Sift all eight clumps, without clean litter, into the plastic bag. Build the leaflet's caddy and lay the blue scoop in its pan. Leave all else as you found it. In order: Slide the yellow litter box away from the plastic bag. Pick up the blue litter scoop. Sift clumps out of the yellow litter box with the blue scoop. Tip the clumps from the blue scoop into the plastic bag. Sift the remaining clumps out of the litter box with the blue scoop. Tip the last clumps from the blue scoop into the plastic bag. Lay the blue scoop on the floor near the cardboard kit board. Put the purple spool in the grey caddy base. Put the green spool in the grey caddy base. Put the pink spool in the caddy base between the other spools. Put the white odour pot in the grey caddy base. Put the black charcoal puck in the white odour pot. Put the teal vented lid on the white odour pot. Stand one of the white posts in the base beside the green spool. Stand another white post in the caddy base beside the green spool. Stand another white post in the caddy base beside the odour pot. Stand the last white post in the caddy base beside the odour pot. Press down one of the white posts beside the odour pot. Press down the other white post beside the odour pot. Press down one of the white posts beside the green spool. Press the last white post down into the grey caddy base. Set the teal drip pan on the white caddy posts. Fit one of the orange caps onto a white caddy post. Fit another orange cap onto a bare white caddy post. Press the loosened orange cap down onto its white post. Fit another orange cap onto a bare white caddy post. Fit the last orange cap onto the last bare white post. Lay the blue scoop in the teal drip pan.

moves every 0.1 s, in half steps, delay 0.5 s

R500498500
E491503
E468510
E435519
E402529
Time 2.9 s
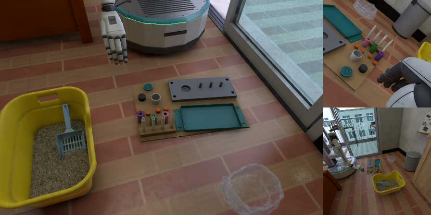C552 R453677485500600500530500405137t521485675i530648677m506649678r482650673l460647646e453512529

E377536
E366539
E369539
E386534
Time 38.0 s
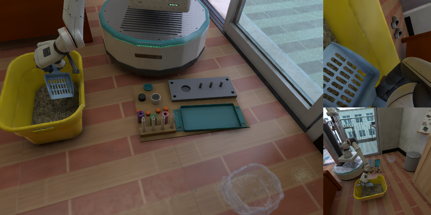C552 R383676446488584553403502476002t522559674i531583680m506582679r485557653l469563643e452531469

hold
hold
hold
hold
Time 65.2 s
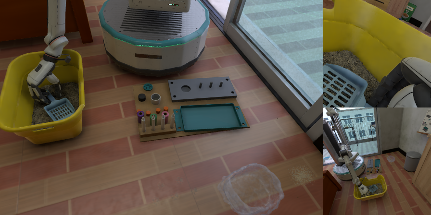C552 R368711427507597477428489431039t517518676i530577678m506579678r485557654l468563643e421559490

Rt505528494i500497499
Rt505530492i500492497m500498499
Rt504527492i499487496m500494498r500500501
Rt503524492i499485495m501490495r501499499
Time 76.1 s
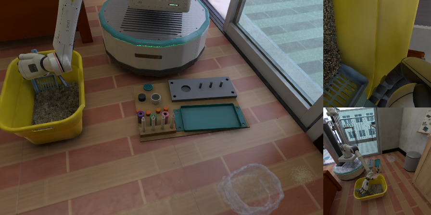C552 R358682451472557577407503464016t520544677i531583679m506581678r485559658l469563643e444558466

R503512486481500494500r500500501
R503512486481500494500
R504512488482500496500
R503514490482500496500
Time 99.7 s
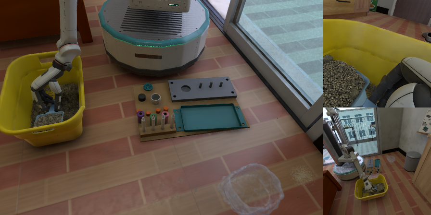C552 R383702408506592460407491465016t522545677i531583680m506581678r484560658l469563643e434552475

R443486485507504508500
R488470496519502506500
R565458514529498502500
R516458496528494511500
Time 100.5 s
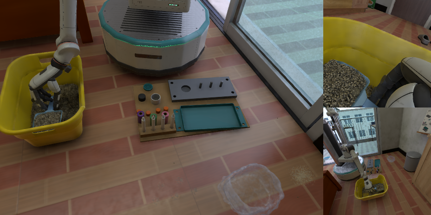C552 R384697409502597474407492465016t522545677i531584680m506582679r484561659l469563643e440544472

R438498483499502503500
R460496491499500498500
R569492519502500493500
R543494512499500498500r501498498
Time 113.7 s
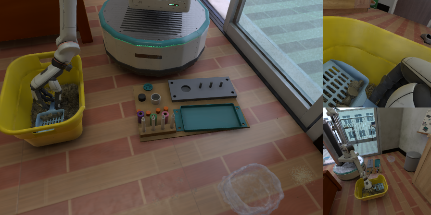C552 R379700408504594467407492464016t522545677i531584680m506582679r484562659l469563643e435549475

hold
hold
hold
hold
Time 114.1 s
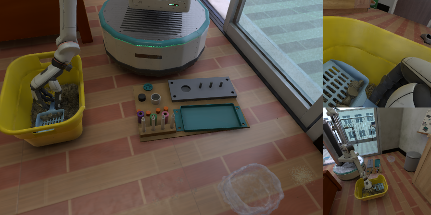C552 R379700408504594467407492464016t522545677i531584680m506582679r484562659l469563643e435549475

hold
hold
hold
hold
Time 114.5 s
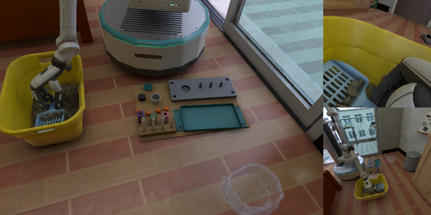C552 R379700408505594467407492464016t522545677i531584680m506582679r484562659l469563643e435549475

hold
hold
hold
hold
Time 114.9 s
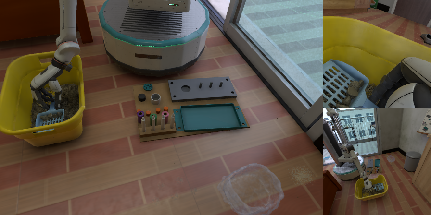C552 R379700408505594467407492464016t522545677i531584680m506582679r484562659l469563643e435549475

hold
hold
R501494502
R501476504
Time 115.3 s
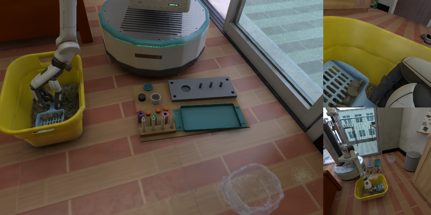C552 R379700408505594467407492464016t522545677i531584680m506582679r484562659l469563643e435549475

R501454508503500501500
R502424510504500500500
R503402514506502500500
R504390516508502499500
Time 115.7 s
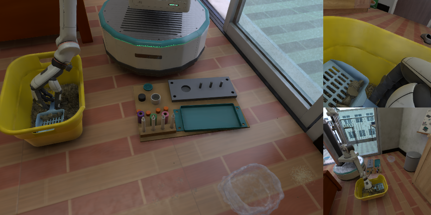C552 R379700408505594467407492464016t522545677i531584680m506582679r484562659l469563643e435549475

R508390516508500499500
R518390513508498499500
R530398506
R556430490504496499500
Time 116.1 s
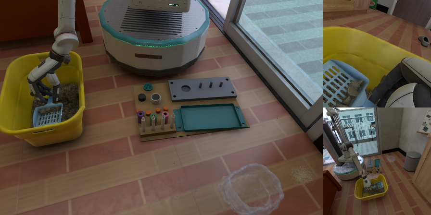C552 R380689410504595469407492464016t522545677i531584680m506582679r484562659l469563643e437541477

R583466475504494499500
R596490466504492499500
R597496464501492497500
R597500464499492498500
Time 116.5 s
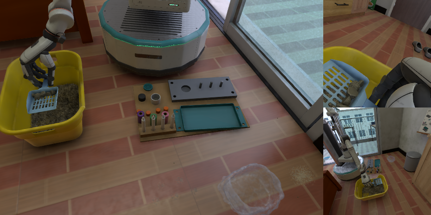C552 R383663413503597474407494464016t522545677i531584680m506582679r484562659l469563643e447515485

R596502464499490498500
R594502465499490498500
R595500462499492498500
R597500462499492498500
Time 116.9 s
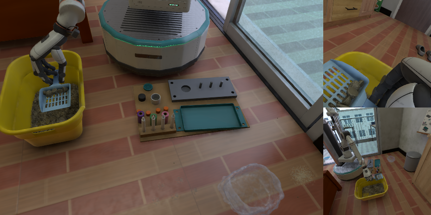C552 R400659408504597477408495461016t522545677i531584680m506582679r484562659l469563643e456510483

R595500462497492499500
R597500462497490499500
R596500464499490498500
R595500462499492498500
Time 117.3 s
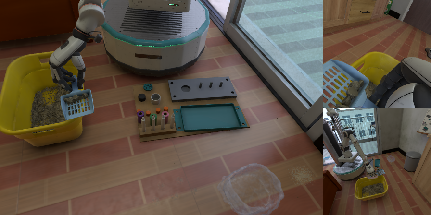C552 R421659400506597477411495455016t522545677i531584680m506582679r484562659l469563643e465509478

R597500462499492498500
R597500462500490500500
R593500463500492500500
R595502462499492498500
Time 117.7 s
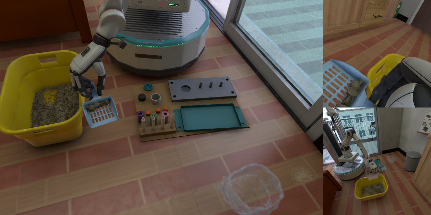C552 R442660392508597476414495450016t522545677i531584680m506582679r484562659l469563643e476509474

R596500460499490498500
R594500460499490498500
R595500462499492498500
R593502463499492498500
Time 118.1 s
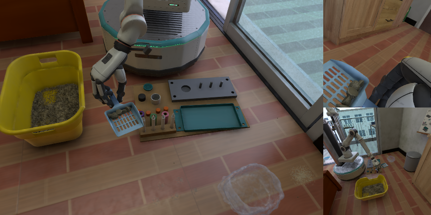C552 R463660383509597477417495445016t522545677i531584680m506582679r484562659l469563643e487510470

R592504461499492498500
R588508463499492498500
R587510463497492499500
R585512466497492499500
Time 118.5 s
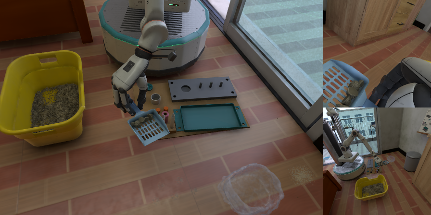C552 R484661375511597478420495440016t522545677i531584680m506582679r484562659l469563643e498513467

R584512467499492498500
R581514465499494498500
R579516466497494499500
R580518468497492499500
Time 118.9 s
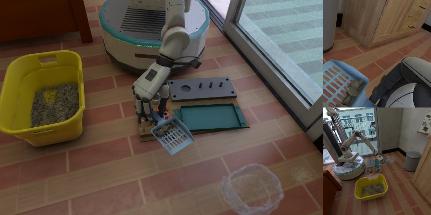C552 R504663367512597479424495435016t522545677i531584680m506582679r484562659l469563643e508518464

R578518469497492499500
R575518467499494498500
R575520467499494498500
R577520467497494499500
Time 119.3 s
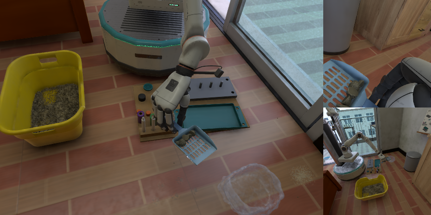C552 R525667358514597479428495431016t522545677i531584680m506582679r484562659l469563643e519527461

R576522469497494499500
R578520469497492499500
R570518470497494499500
R557514474497496499500
